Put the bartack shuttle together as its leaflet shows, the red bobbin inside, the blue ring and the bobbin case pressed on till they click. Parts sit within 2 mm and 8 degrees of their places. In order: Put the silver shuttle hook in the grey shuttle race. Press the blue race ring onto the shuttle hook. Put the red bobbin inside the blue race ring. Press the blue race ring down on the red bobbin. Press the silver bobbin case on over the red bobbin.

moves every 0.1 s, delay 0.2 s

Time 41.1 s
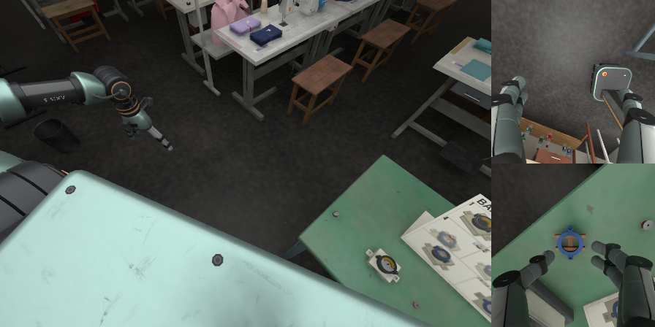C560 R665699186499600501493499600052t500465645i512533647m488534647e617581165 L421645353500600500592500461126t500575645i512426647m488426647e378555294

hold
R499499499500500500500
hold
hold
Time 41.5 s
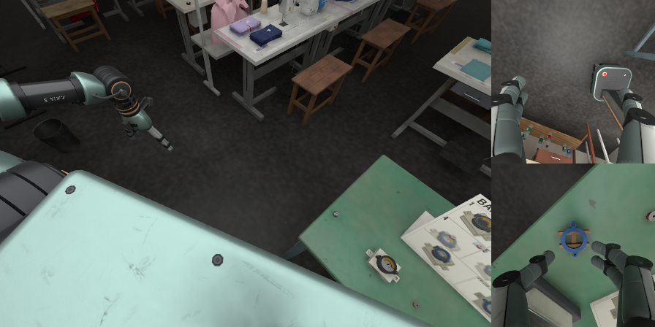C560 R666699186500600501494499600052t500465645i512533647m488534647e617581165 L421645353500600500592500461126t500575645i512426647m488426647e378555294

R500500499
hold
R500504499
R501512500
R502521501500500499500
R502527500499499499500
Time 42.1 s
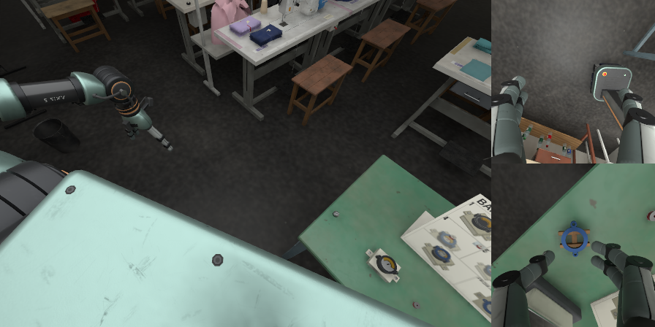C560 R666700185500600500494500600052t500465645i512533647m488534647e617582166 L421645353500600500592500461126t500575645i512426647m488426647e378555294

R501527500
R500523500
R499517500
R499510499
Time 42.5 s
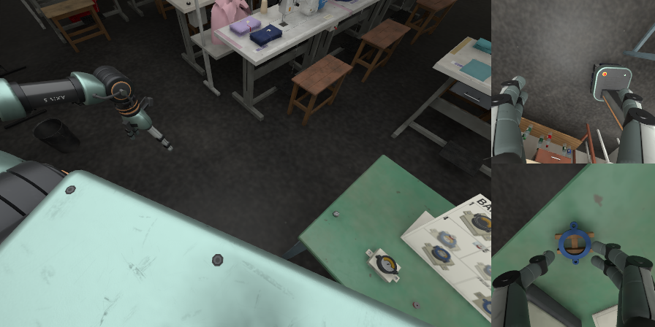C560 R667709186500600500493500600052t500465645i512533647m488534647e612595172 L421645353500600500592500461126t500575645i512426647m488426647e378555294

R499505499
R499503499
hold
R500500499
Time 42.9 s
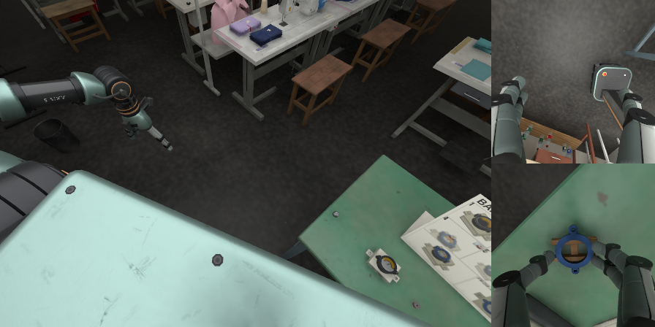C560 R667715186500600500493500600052t500465645i512533647m488534647e610601176 L421645353500600500592500461126t500575645i512426647m488426647e378555294

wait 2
Rt500505500
hold
Rt500505500
Rt500501500i500499500m500499500
Rt500505499i500495499m500494499
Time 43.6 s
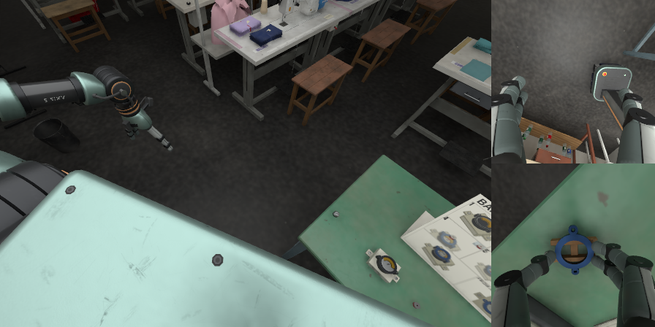C560 R667715186500600500493500600048t500469645i512534647m488534647e610601177 L421645353500600500592500461126t500575645i512426647m488426647e378555294

Rt500504499
Rt500505499i500494499
Rt500505499m500495499
Rt500505499i500495500
Rt500506499i500494500m500495500
Rt500506499m500495500
Ri500494499m500494499
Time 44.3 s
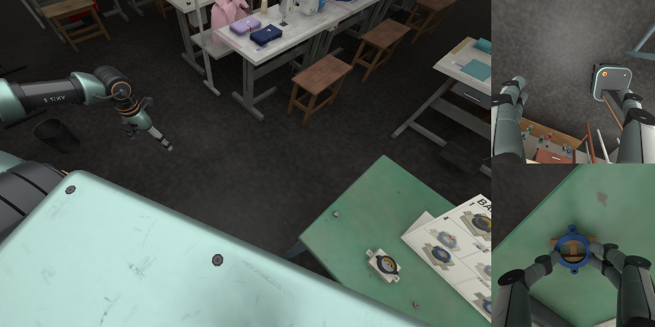C560 R667715186501600500493500600038t500474644i512529646m488529646e611601177 L421645353500600500592500461126t500575645i512426647m488426647e378555294

Rt500507498i500493499
R500496499t500508498m500493499
R500489499t500509497i500492498
R500476502500497500500t500510497i500492498m500492498
R496464508500491500500t500511497i500491498m500491498
R490462521500481500500
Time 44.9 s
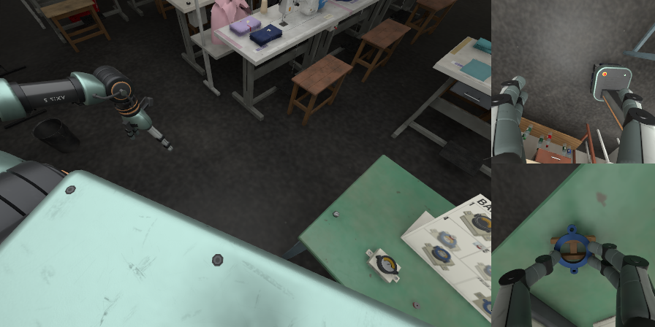C560 R667713186500600500493500600038t500474645i512528646m488528646e611599174 L421645353500600500592500461126t500575645i512426647m488426647e378555294

R481475538500468501500t500513496i500490497m500490497
R476489549501459501500
R476497554501455501500
R476500554500454501500
